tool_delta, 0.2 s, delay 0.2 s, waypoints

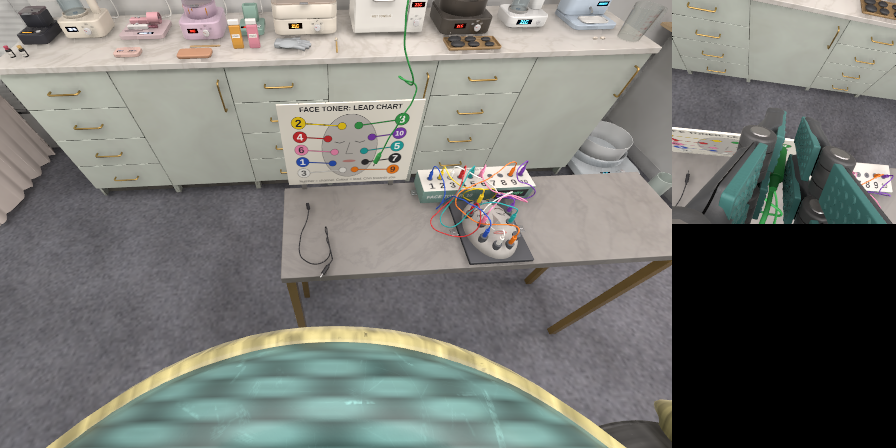R 131 163 674, 6 77 63, 99 0 -11, 11. Base. Camera 809, 0 80 60, 100 0 0

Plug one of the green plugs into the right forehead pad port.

R464501549500501499495 B499500500
